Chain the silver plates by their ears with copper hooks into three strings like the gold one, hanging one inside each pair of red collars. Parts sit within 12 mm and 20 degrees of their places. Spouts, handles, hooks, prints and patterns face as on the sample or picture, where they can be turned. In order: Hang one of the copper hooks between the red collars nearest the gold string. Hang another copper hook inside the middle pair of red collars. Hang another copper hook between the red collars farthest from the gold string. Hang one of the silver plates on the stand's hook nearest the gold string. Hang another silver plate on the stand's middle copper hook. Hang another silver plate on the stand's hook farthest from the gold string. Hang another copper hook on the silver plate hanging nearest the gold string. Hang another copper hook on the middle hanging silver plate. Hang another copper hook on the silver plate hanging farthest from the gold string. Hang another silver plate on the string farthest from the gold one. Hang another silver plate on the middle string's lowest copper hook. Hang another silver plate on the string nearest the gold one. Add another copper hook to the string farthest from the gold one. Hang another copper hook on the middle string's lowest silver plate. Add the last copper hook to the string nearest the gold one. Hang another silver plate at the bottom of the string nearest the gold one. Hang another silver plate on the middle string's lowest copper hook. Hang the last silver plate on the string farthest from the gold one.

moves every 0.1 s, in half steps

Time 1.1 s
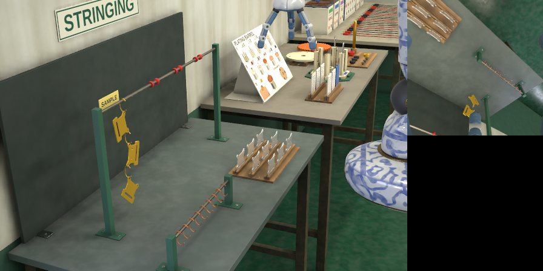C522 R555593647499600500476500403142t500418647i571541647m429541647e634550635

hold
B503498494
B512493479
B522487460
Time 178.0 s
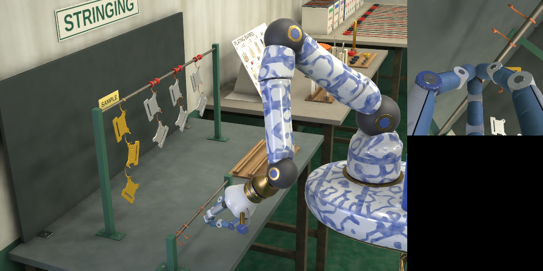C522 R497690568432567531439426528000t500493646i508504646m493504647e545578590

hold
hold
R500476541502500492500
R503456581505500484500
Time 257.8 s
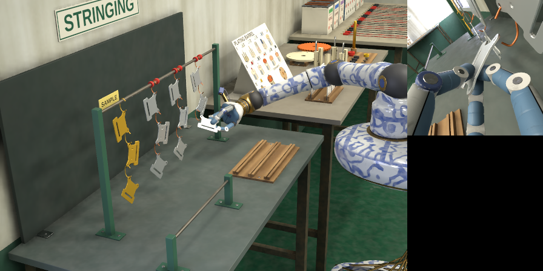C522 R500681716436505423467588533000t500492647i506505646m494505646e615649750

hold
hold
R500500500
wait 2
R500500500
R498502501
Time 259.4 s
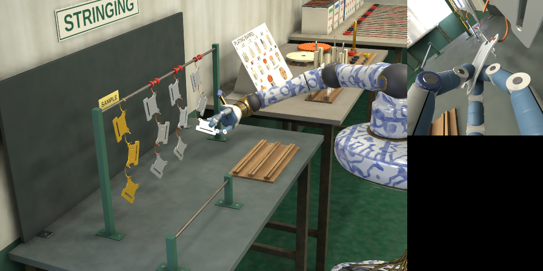C522 R499683717436505423467588533000t500492647i506505646m494505646e613651749

R498506504513502511500
R495514507528506521500
R491520512538508527500
R488522516542508529500
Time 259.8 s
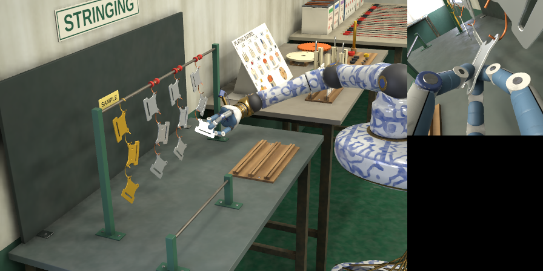C522 R497686718433510427459577548000t500492647i506505646m494505646e615651750

R486522520543508531500
R486522524544508533500
R489518525546508532500
R491516524545510530500
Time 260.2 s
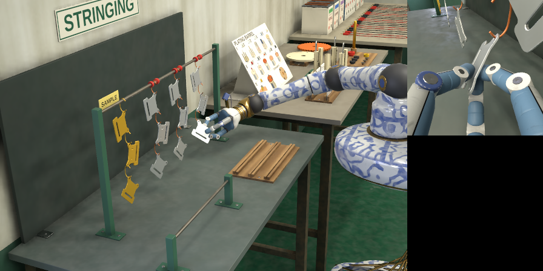C522 R494691723426516435448547571000t500492647i506505646m494505646e617654750

R493512520542510529500
R494508517535508526500t500511494i488492492m511492492
R497504511522504515500t500504499i496497498m504497498
Rt500499500i501500500m499500500
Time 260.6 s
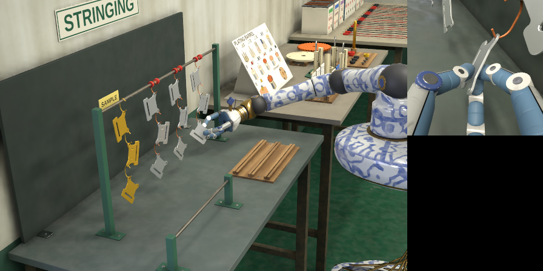C522 R493693727420518443446519582000t500491647i506505647m494505646e620657750

R500498500501500502500t500499500i501501500m499501500
Rt500499499i502501499m498501499
R500500500t500498499
Rt500495499i505502500m495502500
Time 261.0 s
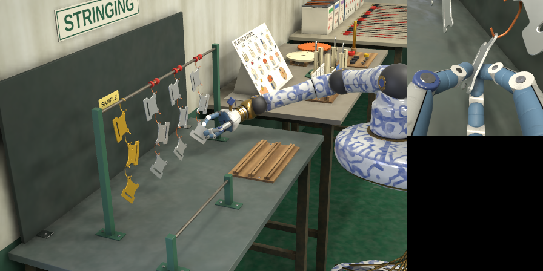C522 R493693727419518444446518582005t500489647i508506646m492507646e620657750

Rt500493499i507503500m492503500
Rt500495500m494502501
Rt500498500i504501500
hold
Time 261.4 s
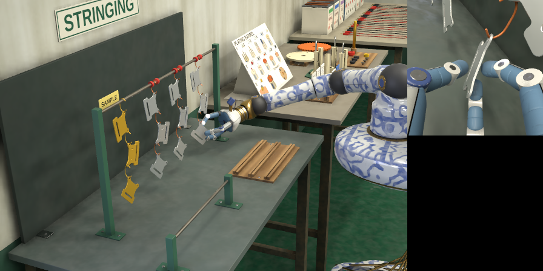C522 R493693727419518444446518582018t500483647i514509646m486509647e620657750

hold
hold
R513506511e512512500
R527512519
